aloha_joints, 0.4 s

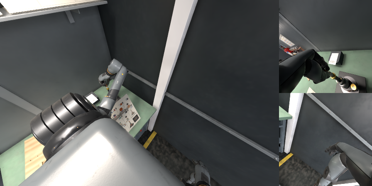R joints -48 17 -27 123 -22 -39 29, 287 -199 943, 0 1 -100, 100 0 0, 96, tips 17 -13 122, 29 106 123, 6 107 125, -18 107 121. L joints 8 22 26 86 -24 -113 99, 346 616 1084, -4 3 -100, 72 -69 -5, 1, tips 16 -37 123, 24 -54 125, 6 -55 125, -13 -41 62. Torso joints 905. Base. Head 40 52. Camera 108 49 1654, 48 40 -78, 64 -77 0
[0.135, 0.375, 0.458, 1.500, -0.420, -1.979, 1.730, 0.01, 0.016, -0.037, 0.123, 0.024, -0.054, 0.125, 0.006, -0.055, 0.125, -0.013, -0.041, 0.062, -0.835, 0.291, -0.477, 2.147, -0.376, -0.678, 0.513, 1.00, 0.017, -0.013, 0.122, 0.029, 0.106, 0.123, 0.006, 0.107, 0.125, -0.018, 0.107, 0.121, 0.905, 0.000, 0.000, 0.000, 0.698, 0.900]

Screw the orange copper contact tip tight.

[0.061, 0.373, 0.433, 1.588, -0.394, -1.905, 1.619, 0.00, 0.017, -0.043, 0.121, 0.024, -0.051, 0.124, 0.006, -0.052, 0.123, -0.013, -0.041, 0.059, -0.838, 0.291, -0.477, 2.148, -0.378, -0.675, 0.513, 1.00, 0.017, -0.013, 0.122, 0.029, 0.106, 0.124, 0.006, 0.107, 0.125, -0.018, 0.107, 0.121, 0.905, 0.000, 0.000, 0.000, 0.697, 0.900]
